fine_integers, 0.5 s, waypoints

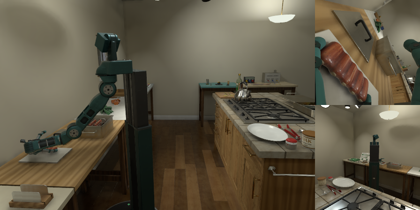R 477 -305 71, -58 -80 -17, -75 44 49, 148, tips 0 -91 149, 71 41 151, -84 48 145. Base. Camera 484 1332 685, -49 -84 -24, -86 51 -3
47724,-30499,7125,11713,-13071,3087,14780,0,-9146,14911,7132,4118,15096,-8352,4822,14477,0,0,0

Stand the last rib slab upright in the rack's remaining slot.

47709,-30492,7177,11707,-13077,3092,12865,0,-6527,15938,4952,2863,15386,-6552,3822,15277,-23,0,-7
